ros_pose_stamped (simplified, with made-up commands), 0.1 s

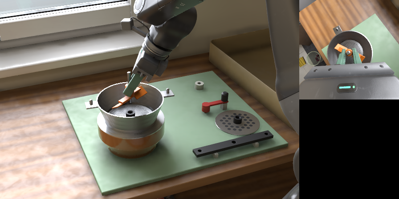R 598 -47 966, 41 28 -87, 57 -82 0, 21. Camera -139 662 1571, 58 -62 -53, -73 -68 -1
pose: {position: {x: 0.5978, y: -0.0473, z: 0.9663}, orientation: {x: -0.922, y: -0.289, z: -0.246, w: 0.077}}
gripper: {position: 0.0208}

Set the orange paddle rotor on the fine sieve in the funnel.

pose: {position: {x: 0.5973, y: -0.0465, z: 0.9468}, orientation: {x: -0.920, y: -0.293, z: -0.247, w: 0.078}}
gripper: {position: 0.0000}
